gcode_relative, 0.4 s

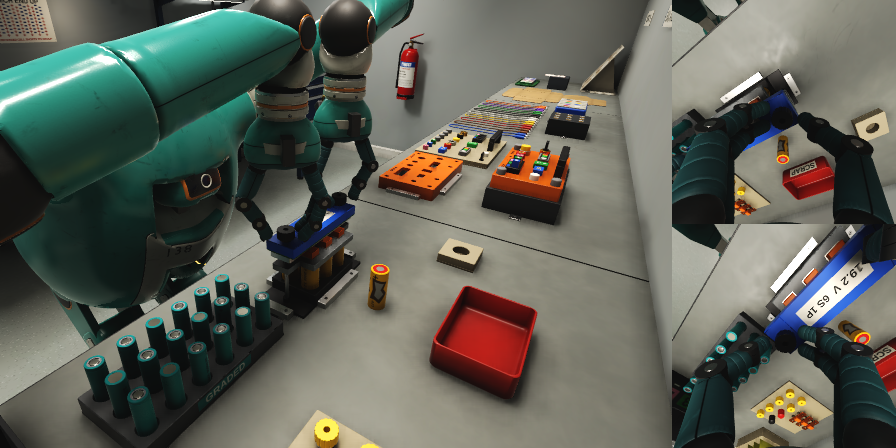R 392 -61 128, -1 0 -100, 69 72 0, 31, tips 0 -24 146, 12 23 146, -12 23 147. L 394 80 128, 1 0 -100, 56 83 0, 30, tips 0 24 145, 12 -23 146, -12 -23 147. Base. Camera 680 -427 383, -44 76 -47, 86 52 4

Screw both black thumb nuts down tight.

T1 G91 G1 X0.5 Y-0.1 Z0.1 A0.1 B0.0 C20.7 S30.8
T2 G91 G1 X0.0 Y0.0 Z0.0 A-0.3 B0.1 C20.7 S29.6
